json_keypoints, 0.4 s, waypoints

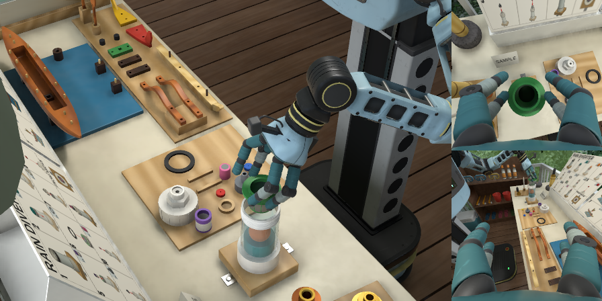R 335 -316 333, 20 89 -41, 97 -23 -2, 112, tips 19 -66 131, 19 66 131, -19 66 131, -19 -66 131. L 543 319 228, 53 -13 -84, -24 -97 0, 56, tips 19 36 131, 19 -36 131, -19 -38 131, -19 38 131. Base. Camera 1014 951 1080, -39 -60 -70, -84 55 0
{"right": {"points": [310.9, -422.4, 381.6, 270.9, -300.4, 334.2, 399.0, -330.6, 331.1], "thumb": [18.6, -65.9, 131.2], "index": [18.6, 65.7, 131.2], "middle": [-18.6, 65.7, 131.2], "ring": [-18.6, -65.7, 131.2]}, "left": {"points": [479.8, 335.3, 328.1, 534.2, 282.4, 227.6, 552.4, 356.4, 227.4], "thumb": [18.6, 36.1, 130.8], "index": [18.6, -36.2, 131.1], "middle": [-18.6, -38.0, 131.1], "ring": [-18.6, 37.9, 131.0]}, "base": [0.0, 0.0, 0.000]}

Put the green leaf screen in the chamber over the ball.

{"right": {"points": [311.0, -422.4, 381.6, 271.0, -300.4, 334.1, 399.1, -330.6, 331.2]}, "left": {"points": [479.7, 335.5, 311.3, 534.3, 282.5, 211.0, 552.6, 356.9, 210.9], "thumb": [18.6, 36.3, 130.8], "index": [18.6, -36.6, 131.1], "middle": [-18.6, -17.0, 127.1], "ring": [-18.6, 16.9, 128.0]}}
